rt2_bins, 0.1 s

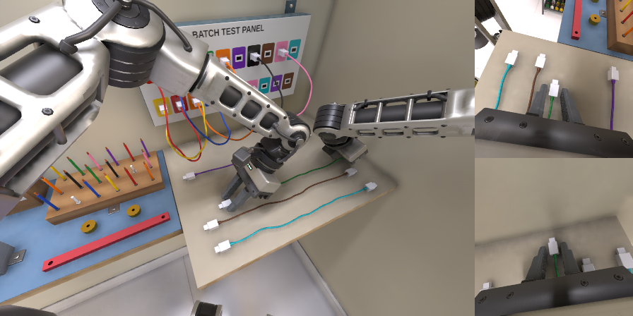R 552 -250 16, 37 -56 -74, -83 -55 0, 26. L 346 65 16, -34 52 -78, 84 55 0, 26. Base. Head 9 46. Camera 120 12 396, 69 11 -71, 15 -99 0

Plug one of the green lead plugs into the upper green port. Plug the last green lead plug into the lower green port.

0 128 128 128 128 128 128 195 128 128 128 127 128 128 195 128 128 128 128 128
